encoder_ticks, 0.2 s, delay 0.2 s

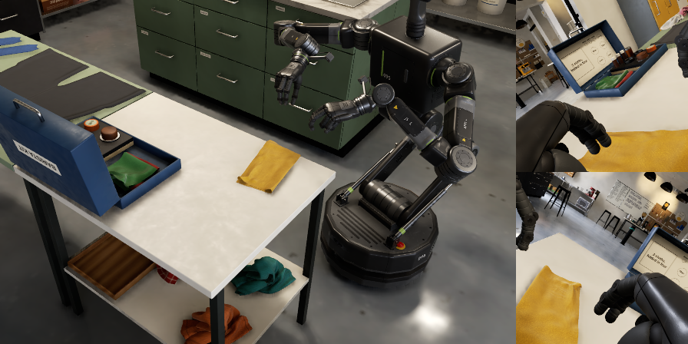R joints 83 57 -66 130 43 -60 61, 509 -116 142, 34 28 -90, 85 31 42, 54, tips 15 12 124, 24 81 125, 6 81 125, -10 40 66, -21 39 59. L joints 66 41 -48 128 37 -71 54, 519 68 136, 33 -33 -89, -86 28 -42, 44, tips 15 -18 124, 24 -76 126, 6 -77 125, -10 -40 66, -21 -39 60. Torso joints 180. Base. Camera 1509 1104 1044, -46 -64 -61, -82 57 3
2989,2692,1301,3532,2542,1367,2737,54,15,12,124,24,81,125,6,81,125,-10,40,66,-21,39,59,2799,2514,1505,3499,2473,1237,2661,44,15,-18,124,24,-76,126,6,-77,125,-10,-40,66,-21,-39,60,180,0,0,2048

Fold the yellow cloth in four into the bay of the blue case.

2989,2691,1301,3532,2542,1367,2738,54,15,12,124,24,81,125,6,82,125,-10,40,66,-21,39,59,2799,2514,1505,3499,2473,1237,2661,44,15,-18,124,24,-76,126,7,-77,125,-10,-40,66,-21,-39,60,180,8,-97,2144
